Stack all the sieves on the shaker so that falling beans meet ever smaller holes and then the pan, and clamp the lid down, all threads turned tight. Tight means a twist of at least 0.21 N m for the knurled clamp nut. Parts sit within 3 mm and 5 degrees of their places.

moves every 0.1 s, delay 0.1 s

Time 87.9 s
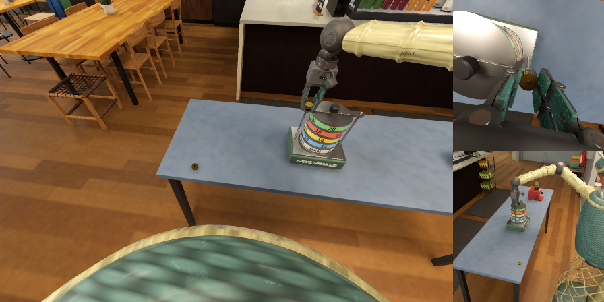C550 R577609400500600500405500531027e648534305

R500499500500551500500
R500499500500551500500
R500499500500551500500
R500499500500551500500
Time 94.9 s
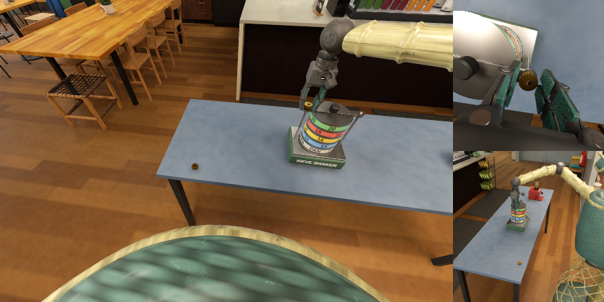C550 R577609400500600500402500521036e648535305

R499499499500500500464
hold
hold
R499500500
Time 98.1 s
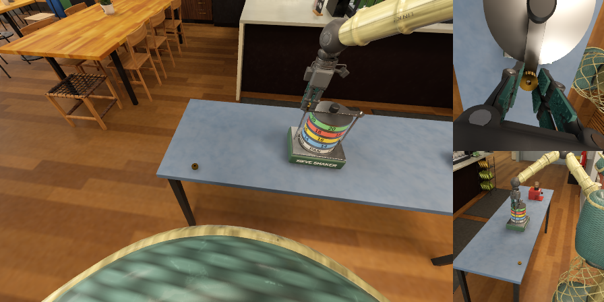C550 R577609400500600500460500408025e615491304

R498500501499536500500
R498500501500527500500
R498500500500525500500e476488502
R498501500500523500500e461483504
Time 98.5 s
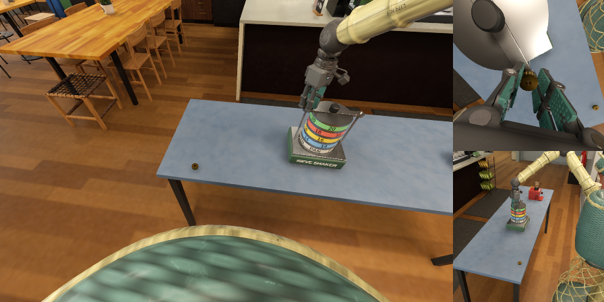C550 R577609400500600500415500447025e605485305

R498501501500513500500e467487503
R498500501500504500500
hold
hold
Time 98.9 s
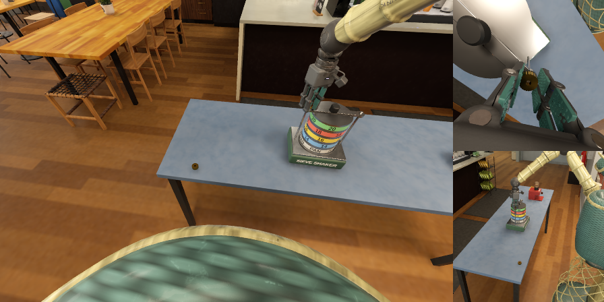C550 R577609400500600500406500467025e594480305

R498500501500499500519
hold
hold
hold
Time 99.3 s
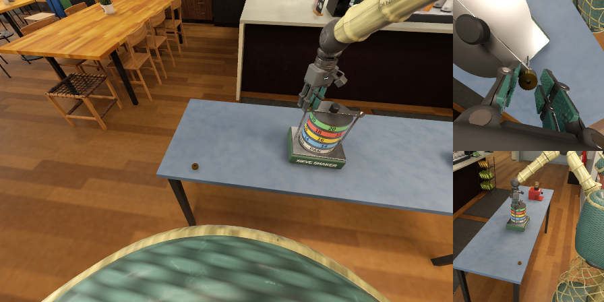C550 R577609400500600500406500467044e593480305

R500494499
R500484499
R495477498500494500500
R486477496500484500500
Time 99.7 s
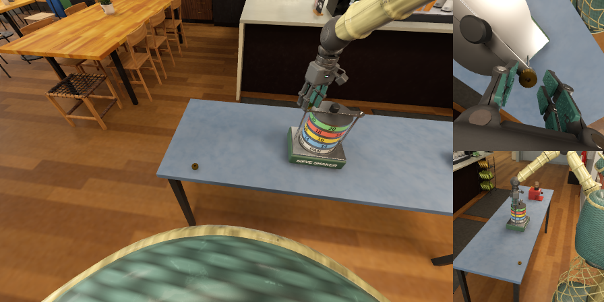C550 R577606400500600500406500466044e593478304

R475480494500473500500
R464486492500465500500
R457494490500460500500
R453503489499459500500
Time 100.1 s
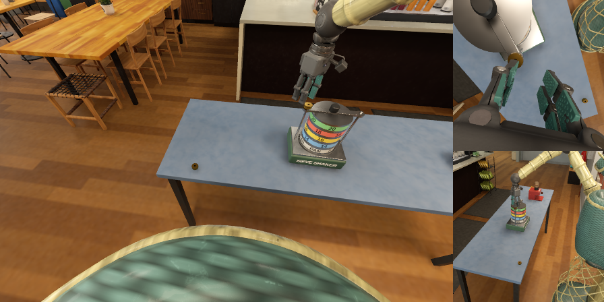C550 R567597398500600501425500434044e596477300

R452511489500461500500
R453519489500464500500
R454524489500467501503
R456527489500469501500
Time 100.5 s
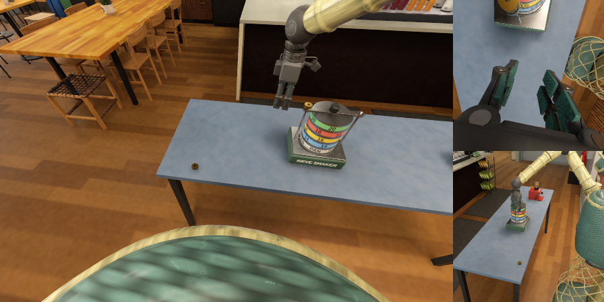C550 R546602393501600500475500403044e596480305

R458529490500471501505
R458530490500471501500
R457530490500471500500
R458529489500470500500
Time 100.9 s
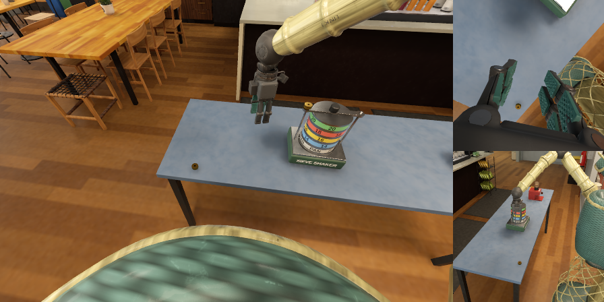C550 R530612389500600500516500401049e592488315

R457528489500468501505
R457526489500466501500
R456526488500464501500
R455525488500463501500e479523523
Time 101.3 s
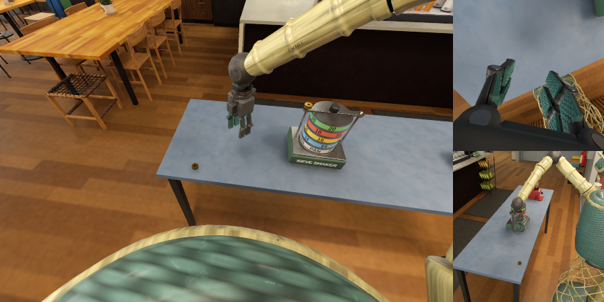C550 R511625385500600500560500420054e585497326

R455525488501463501504e476524522
R456525489501464500500
R457526489500466500500
R457527489500467501500
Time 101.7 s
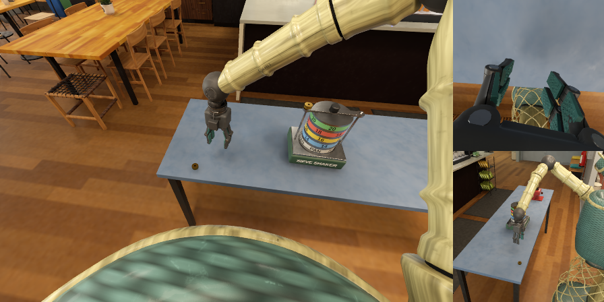C550 R489638379501600500596499471058e574508336

R458529488500468501500
R460530489501471501500
R466527491501477501500
R476522493500485500500
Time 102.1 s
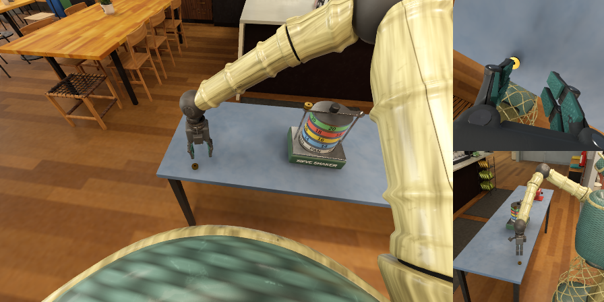C550 R471650375500600500598500519058e562522345

R486515496500492500500
R494506498
hold
R501499500500500501500
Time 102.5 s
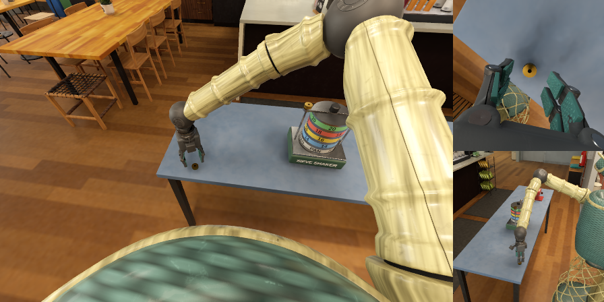C550 R463657373501600500594500534058e556528348

hold
hold
hold
hold
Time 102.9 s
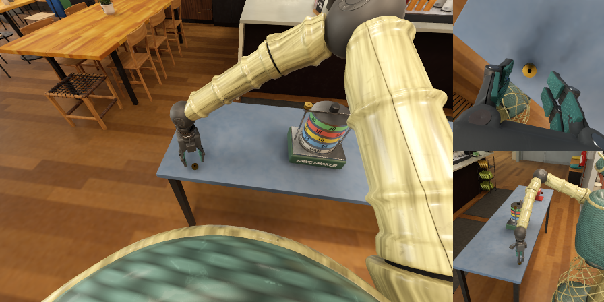C550 R463657373500600500594500534058e557528348

hold
R501500500
hold
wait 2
R500508500
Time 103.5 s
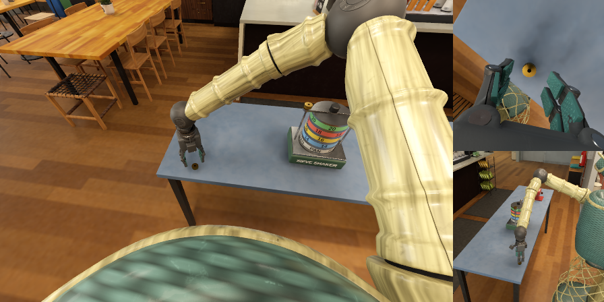C550 R464657373500600500594500534058e557528348

R500516500500500500492
R500521500
R500522501500500500486
R500520500
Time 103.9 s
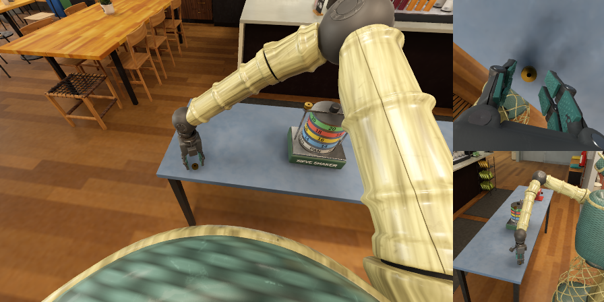C550 R464664373500600500594500534047e556532349

R500516500
R500508500
hold
hold
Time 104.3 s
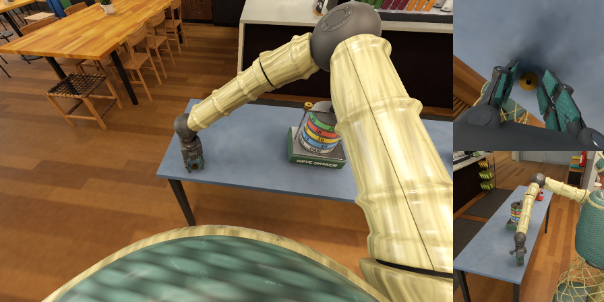C550 R464670373500600500594500534044e554536351

R500500500501500500460
R500500500500500500460
R500500499500500500460
R500500500500500500472
